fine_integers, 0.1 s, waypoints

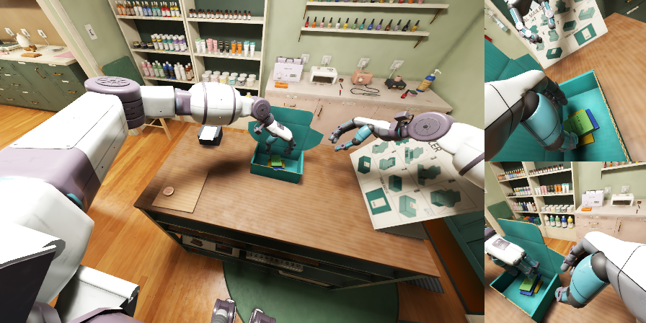R 681 -230 220, -14 60 -78, 98 18 -3, 36, tips 21 30 153, 30 86 154, 6 86 154. L 694 -12 102, 1 0 -100, -22 98 0, 64, tips 21 -16 153, 30 -100 155, 6 -101 154. Base. Head 14 49. Camera 112 19 661, 64 16 -75, 25 -97 0
68150,-23032,21991,-16434,-19572,-5353,3605,2141,2971,15310,3007,8616,15436,603,8616,15433,69417,-1177,10187,-3459,31125,-29,6410,2141,-1589,15304,2960,-10020,15456,579,-10058,15417,0,0,0,2505,8485

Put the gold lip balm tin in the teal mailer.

68060,-23053,21846,-16536,-19527,-5217,3552,2160,3011,15315,3024,8528,15467,602,8669,15432,69011,363,12868,-3547,31151,-44,6593,2146,-1486,15305,2934,-10102,15455,581,-10096,15419,-21,9,3,2485,8464
